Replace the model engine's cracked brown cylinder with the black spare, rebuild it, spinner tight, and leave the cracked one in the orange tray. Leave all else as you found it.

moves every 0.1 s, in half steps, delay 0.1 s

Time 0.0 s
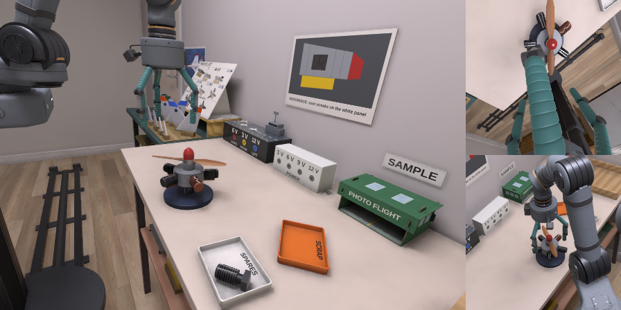C521 R463541403501600500551500414128e414434400

hold
B500496503
B500487511
B500474522
B500461532
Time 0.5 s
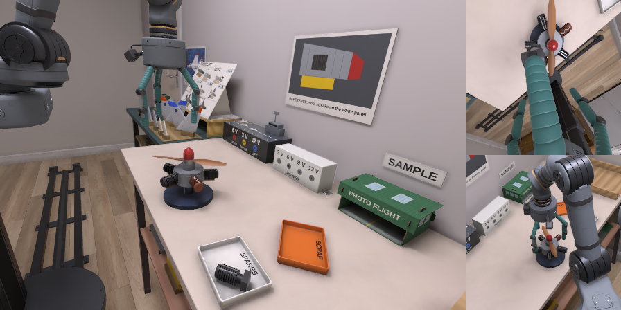C521 R464541403501600500553499415128e415434400

B499450540
B497443547
B495439551
B493438552
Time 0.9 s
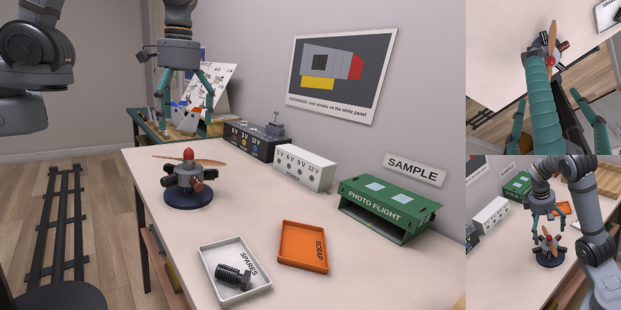C521 R474541400501600500563499423128e425434391

B491440550
B489445546
B488452540
B490463532
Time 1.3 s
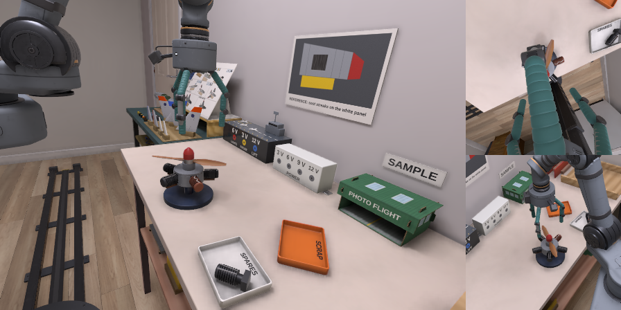C521 R484541395500600500574500433128e436434380

B493475522
B496488512
hold
hold
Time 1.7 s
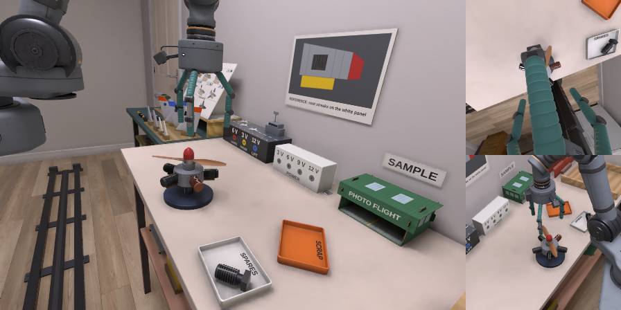C521 R487541394500600500578500437128e441434374

hold
hold
hold
hold
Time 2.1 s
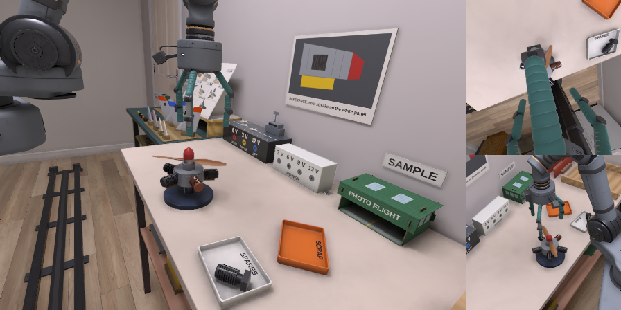C521 R486541394501600500578500437128e441434375

hold
hold
R498500499500518500460
R494500500500538500460
R492502500500566500460
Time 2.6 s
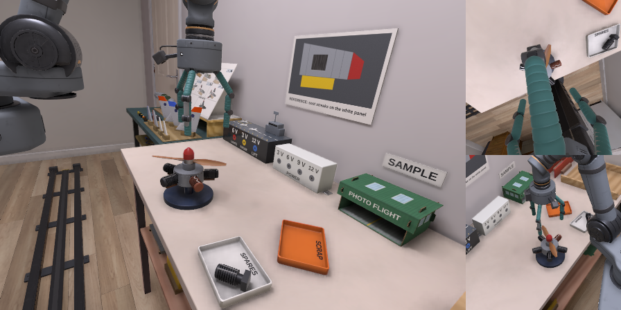C521 R486541394501600500572500430126e441434375

R492502500500590500460
R492502500500602500460
R491502498500604500460
R491502498500604500460
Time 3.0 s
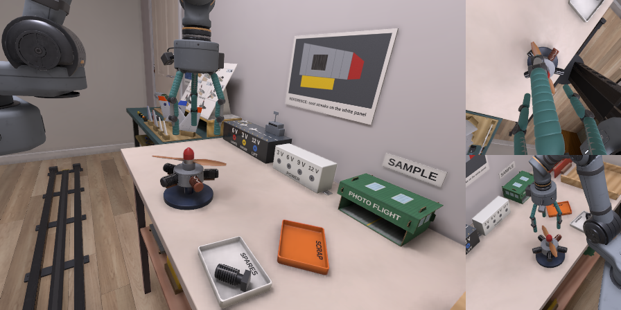C521 R484541394500600500513500401094e439433377

R491504498500604500460
R494504500498604501466
R494504500498604501500
R494504500500604500500
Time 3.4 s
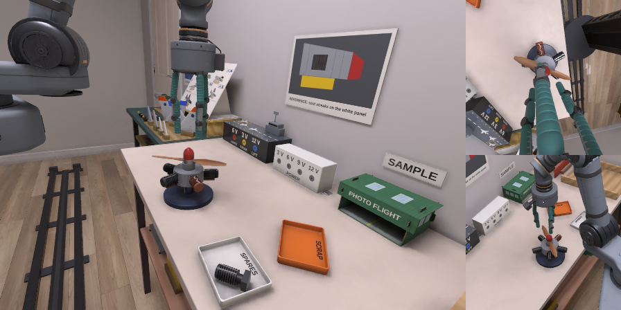C521 R483542394500600500440500420057e437433380

R494506500500604500500
R494506500500604500500
R494506500498604501500
R496506499498604501500
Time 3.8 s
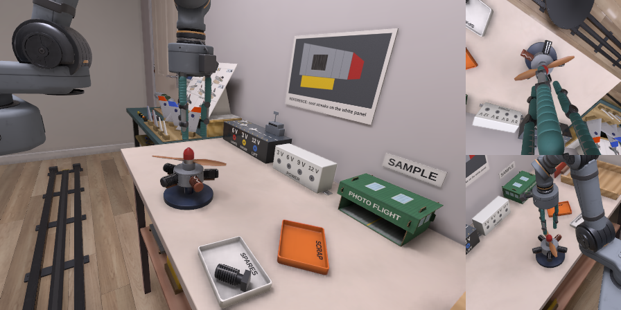C521 R481543393500600501401500486046e436433383

R498506499498604501500
R498506501500606500500
R498508501500604500500
R498508501498596501500
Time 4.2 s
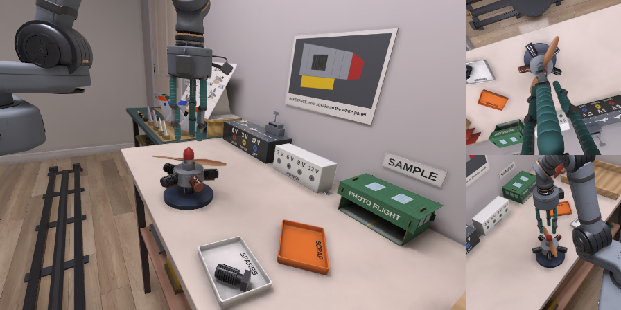C521 R480544393500600501420500560046e435433386

R498508501498584501500
R500508500498556501500
R499508498500528500500
R500504500500510500500
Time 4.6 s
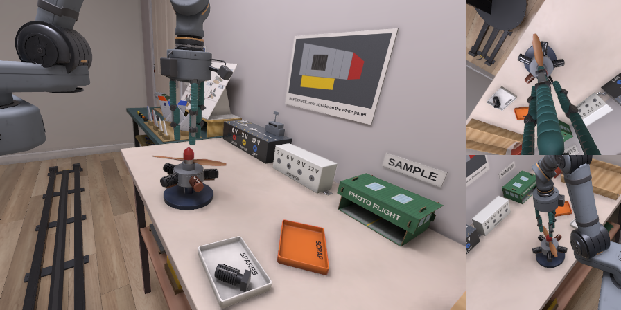C521 R480546393500600500460500592046e436434388

hold
R500500500
hold
R500502500500506500500
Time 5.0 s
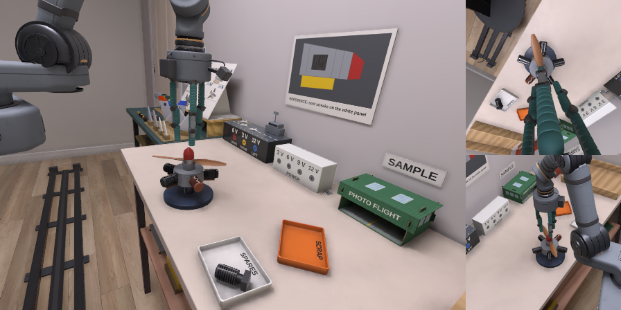C521 R480547393500600500463500593046e436434389

R500508500500534500500
R500516500498560501500
R500518500498550499500
R500520500499524498500
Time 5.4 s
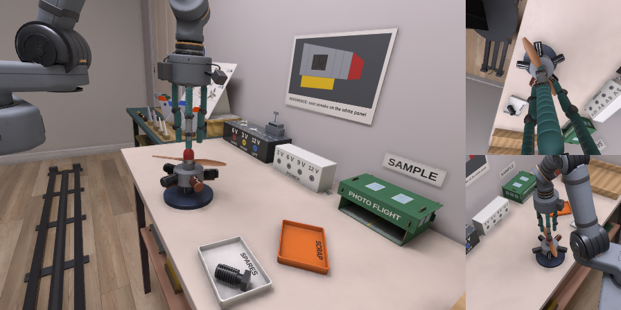C521 R480549393500600500490500600046e437435390

R500520500500508500500
R500520500
R500518500
R498518501
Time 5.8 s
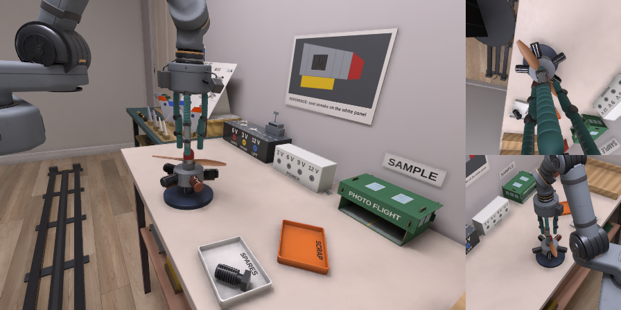C521 R480553393500600500497500600046e439437391

R498520501
R500518500
R502510499
R500504500
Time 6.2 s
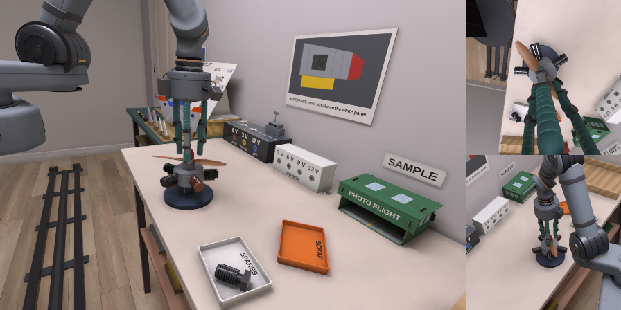C521 R480557393500600500497500600046e442438391

R500500500
hold
R500500500500500500460
R500500500500500500460
R500500500500500500460
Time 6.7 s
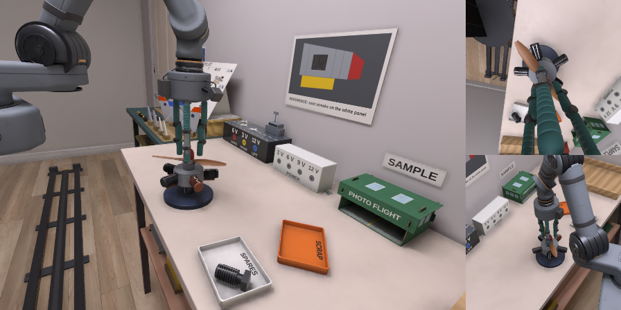C521 R480557393500600500497500600044e442438391

R500500500500500500460
hold
hold
hold
